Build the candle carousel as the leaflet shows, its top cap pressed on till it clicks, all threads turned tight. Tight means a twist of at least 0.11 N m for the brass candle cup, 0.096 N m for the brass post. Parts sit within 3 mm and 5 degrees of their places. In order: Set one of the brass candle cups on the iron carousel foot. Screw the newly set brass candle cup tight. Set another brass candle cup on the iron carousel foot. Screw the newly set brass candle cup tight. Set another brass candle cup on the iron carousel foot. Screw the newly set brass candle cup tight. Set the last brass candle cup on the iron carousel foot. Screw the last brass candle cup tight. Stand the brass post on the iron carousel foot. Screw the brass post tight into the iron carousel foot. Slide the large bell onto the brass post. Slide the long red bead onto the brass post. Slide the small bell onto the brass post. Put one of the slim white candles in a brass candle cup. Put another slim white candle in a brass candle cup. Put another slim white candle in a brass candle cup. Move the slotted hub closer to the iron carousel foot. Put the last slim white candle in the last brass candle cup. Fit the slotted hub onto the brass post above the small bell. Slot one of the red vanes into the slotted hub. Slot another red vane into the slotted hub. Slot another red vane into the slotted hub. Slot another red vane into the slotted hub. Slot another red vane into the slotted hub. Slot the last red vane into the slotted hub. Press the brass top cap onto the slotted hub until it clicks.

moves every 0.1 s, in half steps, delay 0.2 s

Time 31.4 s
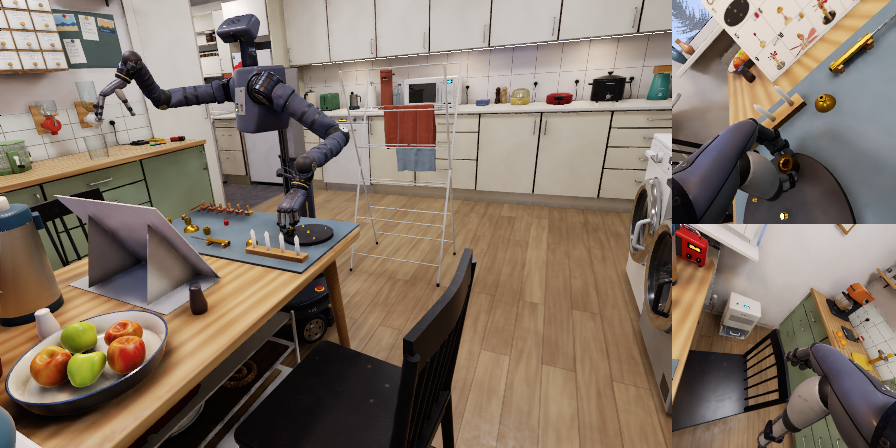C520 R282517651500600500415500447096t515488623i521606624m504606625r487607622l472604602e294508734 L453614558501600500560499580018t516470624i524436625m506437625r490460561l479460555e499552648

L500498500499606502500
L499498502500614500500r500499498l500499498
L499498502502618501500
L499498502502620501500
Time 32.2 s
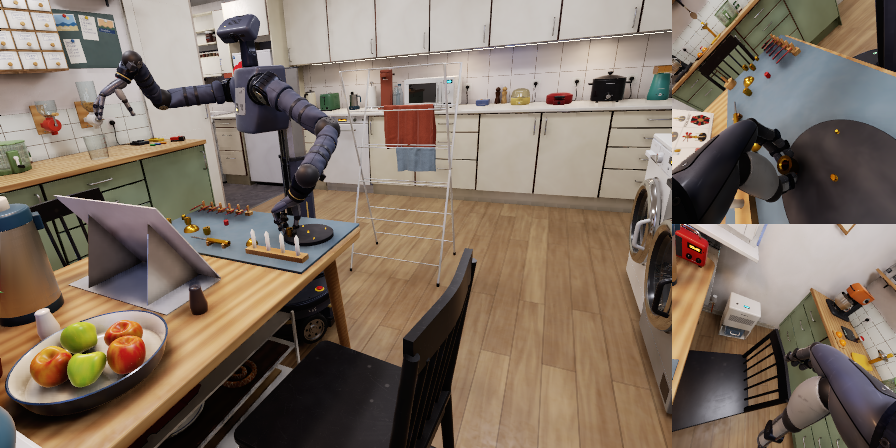C520 R282516651500600500415500447096t515488623i521606624m504606625r487607622l472604602e294508734 L452614558500600500580500440017t515471624i524438625m505439625r490459556l478459551e487540611

Lt500499500i500501500m500501500r500501500
L502498501501486498500t500502500i500499500m500499500
L499498502500430500500t500503500i500498500m500498500
L499500502500394500500t500504500i500497500m500497500
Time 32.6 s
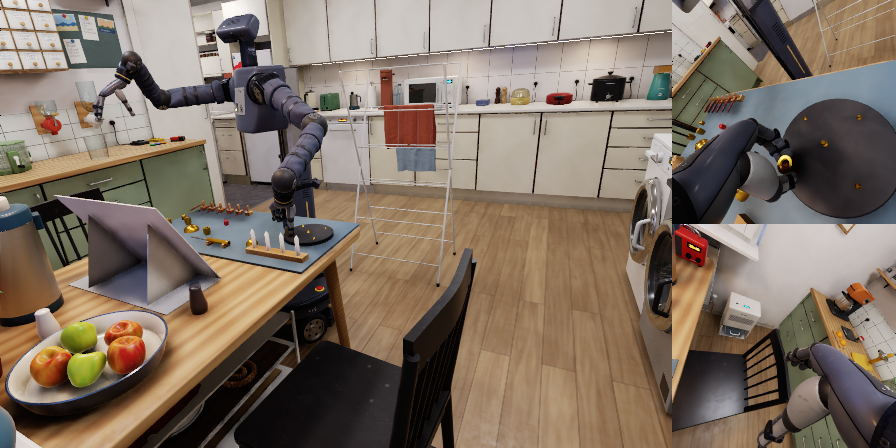C520 R281517651500600500415500447096t515488623i521606624m504606625r487607622l472604602e294508734 L453614558500600500527500404019t515471624i524437625m505438625r490458556l478459551e478536601

L502502501500382500500t500505500i500495500m500494500r500500502l500501501e566516575
L502500501500380500500t500503500r500501504l500501504
L500498500500380500500i500497500m501496500r500501503l500501503
L500498500497382501500r500501506l501501505
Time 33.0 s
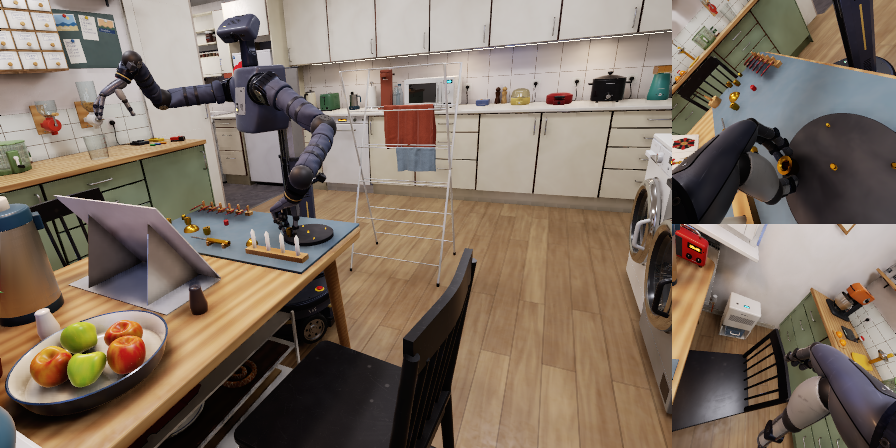C520 R282517651500600500415500447096t515488623i521606624m504606625r487607622l472604602e294508734 L453614558500600500580500440027t515476624i524433625m505434626r490459557l478459551e488539611

L502498501497386501500l500500503e547512601
L502498501497392501500i500499501r500500504l500500503e534510592
L498498499497400501500r500500502l500500502e507540591
L497500501497404501500r500500502e474580593
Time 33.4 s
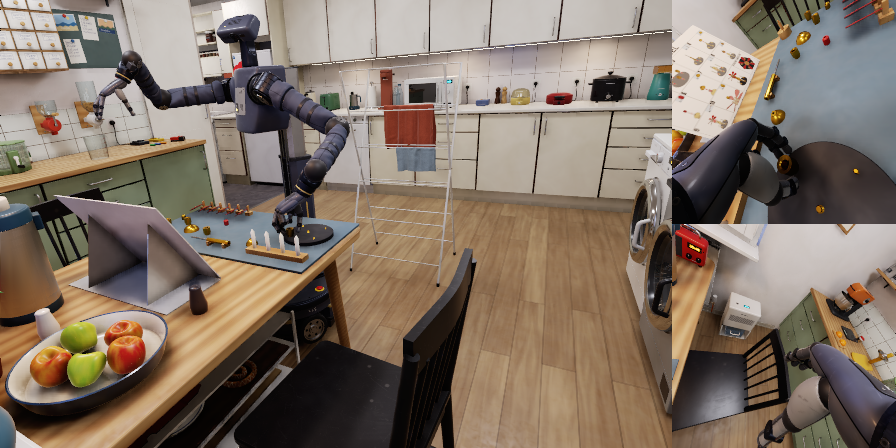C520 R282517651500600500415500447096t515488623i521606624m504606625r487607622l472604602e294508734 L453614558501600501598499521032t514477624i524431625m506430626r490460563l478460557e499543631

L498500499497406501500l501500501e454588582
L498498499498406499500
L498498499498404499500l501501501e423584553
L498500499498396499500
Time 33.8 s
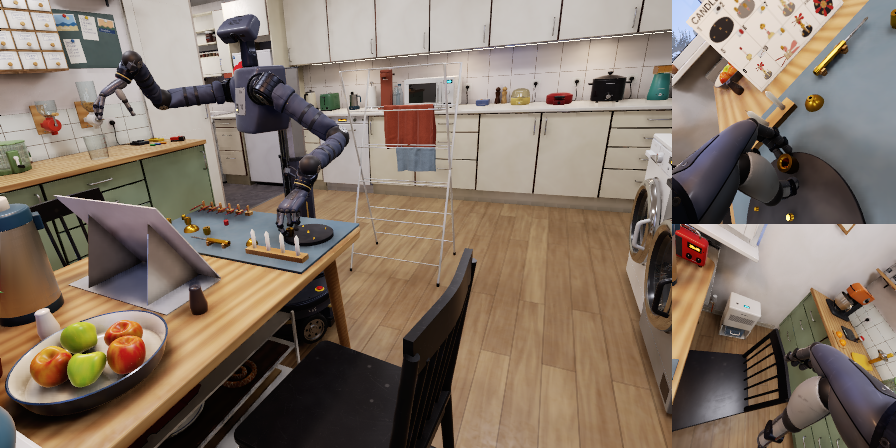C520 R282517651500600500415500447096t515488623i521606624m504606625r487607622l472604602e294508734 L453614558500600501560499580033t514477624i524430626m506430626r490460566l478460559e496556649

L498500499498388499500t501496500i500506500m500505500
L497498498498384499500t501495500i500507500
L496498500501388498500t500495500i500507499m500506500e375558474
L497498501501428498500t500496500i499507499m500506500
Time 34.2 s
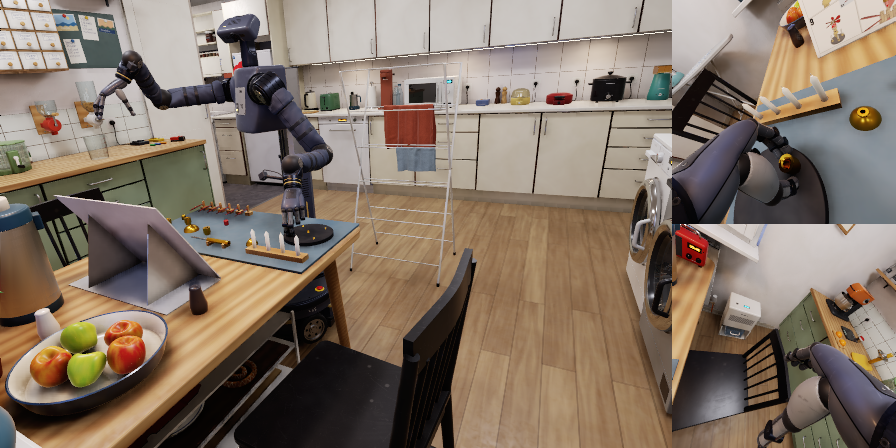C520 R282516651500600500415500447096t515488623i521606624m504606625r487607622l472604602e294508734 L453614558499600500489500599031t515476624i524431626m506431626r490460566l479461560e476574658

L500500500499472497500t500496500i499502500m500506500
Lt501497499i499502499m500501499
L499500502t501491498i499503499m500502498r500500498l500499499
L499500502501508498500t501486496i499507498m500505497r500500497l500500497
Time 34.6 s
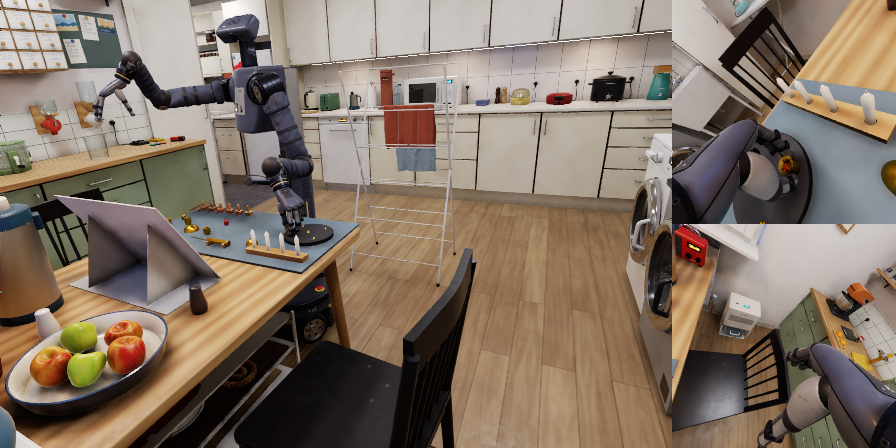C520 R281517651500600500415500447096t515488623i521606624m504606625r487607622l472604602e294508734 L453613558500600499440500580021t514473625i524438626m506438626r490460566l479461560e459582655

L500500500501550498500t501486496i499508498m500506497l501500497e563478514
L501500498500594500500t501486496i499509497m500507497r500500497l501500497
L500500500501614503500r500500497
L500500500501616503500l500500498
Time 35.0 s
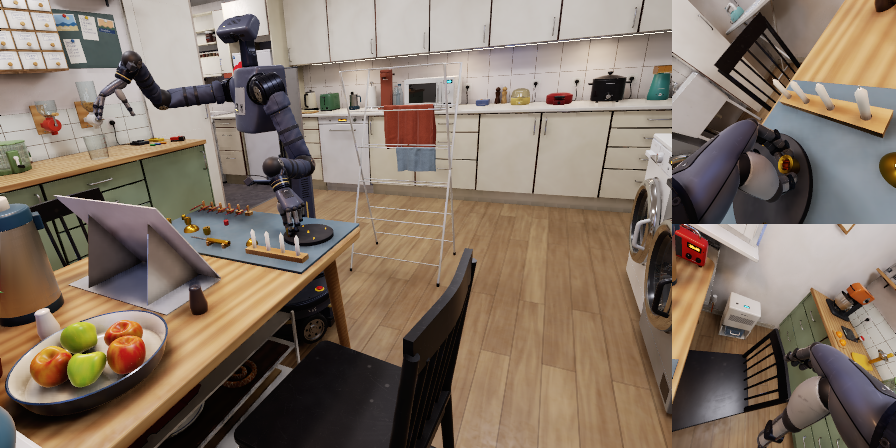C520 R281517651500600500415500447096t515488623i521606624m504606625r487607622l472604602e294508734 L453614558501600500452500588019t515471624i524437626m506437625r490460563l479461557e464580656

L500500500499608502500r500500497l500500498
L499500502499598502500
L499498502499592502500r500499497l500499498e566412443
L499500502500590500500
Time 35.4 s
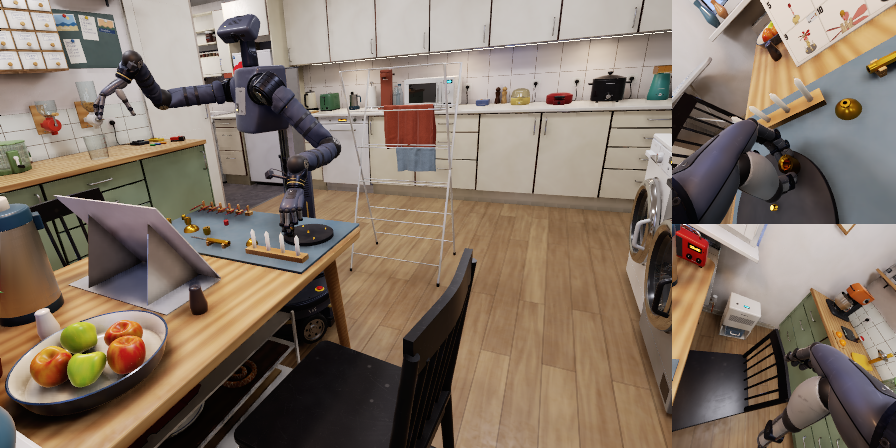C520 R282516651500600500415500447096t515488623i521606624m504606625r487607622l472604602e294508734 L453614558500600500531500595018t515471624i524437625m507438625r490460560l479461554e491562654

L499500502500590500500e509464439
L501500503502596501500m499507498r500499499l500499499
L501500503502606501500
L499500502502614501500
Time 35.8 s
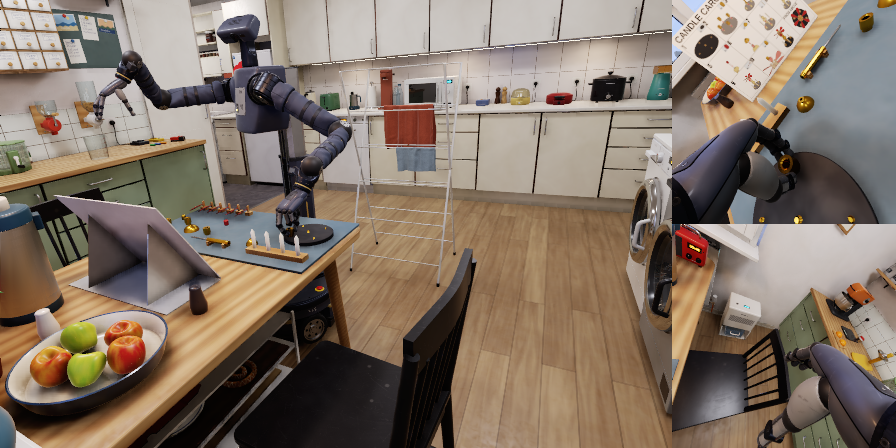C520 R282516651500600500415500447096t515488623i521606624m504606625r487607622l472604602e294508734 L453614558501600500583499556018t514471624i524437625m507437625r490459558l479460552e500548641

L499500502502620501500t503487497r500499499l500499499
L499500502500620500500
L501500503500620500500
L501498503500620500500t502485496m500505498r499499499
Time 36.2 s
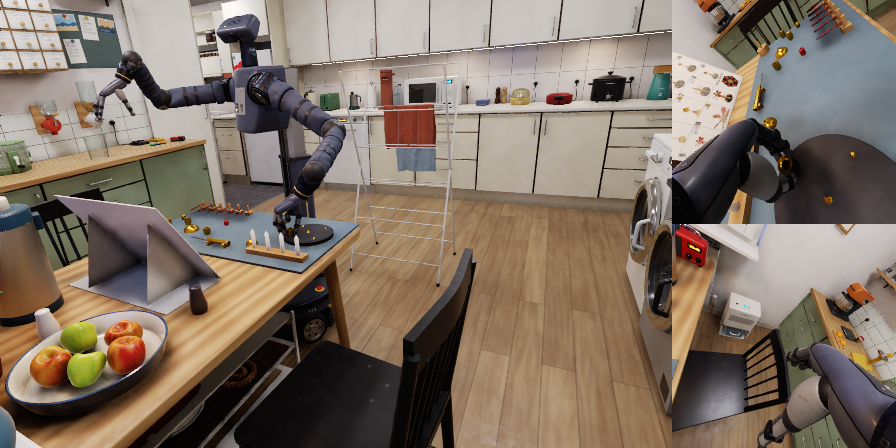C520 R282517651500600500415500447096t515488623i521606624m504606625r487607622l472604602e294508734 L452614558500600500597500478018t514471624i524438625m506438625r490459557l478459552e493544621

L502498501501620498500
L504498500501592498500t501492498i499504499m500503499
Lt500501500i500501500m500501500r501501500
L502500501500480500500t500502500i500499500m500499500
